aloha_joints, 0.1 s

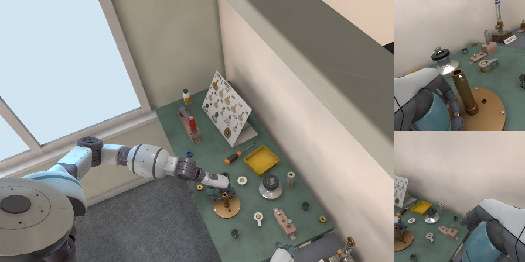R joints 48 57 -22 125 73 -70 40, 595 -194 316, -12 46 -88, 97 26 0, 119, tips 21 -14 152, 30 130 154, 6 130 155. L joints 36 54 -42 110 40 -42 35, 629 219 11, 4 -25 -97, -96 25 -10, 0, tips 24 -44 133, 28 -69 135, 9 -56 79. Torso joints 514. Camera 399 -511 1438, 15 62 -77, 90 -40 -15
[0.627, 0.943, -0.727, 1.921, 0.707, -0.736, 0.605, 0.00, 0.024, -0.044, 0.133, 0.028, -0.069, 0.135, 0.009, -0.056, 0.079, 0.831, 0.999, -0.376, 2.180, 1.280, -1.220, 0.701, 1.00, 0.021, -0.014, 0.152, 0.030, 0.130, 0.154, 0.006, 0.130, 0.155, 0.514]

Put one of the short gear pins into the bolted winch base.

[0.625, 0.939, -0.728, 1.915, 0.705, -0.733, 0.603, 0.00, 0.025, -0.046, 0.132, 0.028, -0.066, 0.134, 0.009, -0.056, 0.079, 0.832, 0.998, -0.377, 2.179, 1.280, -1.220, 0.701, 1.00, 0.021, -0.014, 0.152, 0.030, 0.130, 0.154, 0.006, 0.130, 0.155, 0.514]
